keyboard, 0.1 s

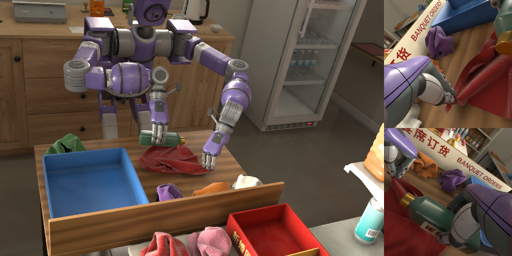R 7 817 1249, 0 100 0, 18 0 -98, 41, tips 16 19 125, 21 75 126, 4 75 125, -12 75 121. L 196 879 1193, 0 100 0, 46 0 89, 0, tips 13 -41 125, 21 -51 126, 3 -48 126, -12 -47 121. Base. Camera 927, 8 52 85, 99 -16 0

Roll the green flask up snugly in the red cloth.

R> a13 r3 s10 q1 x15
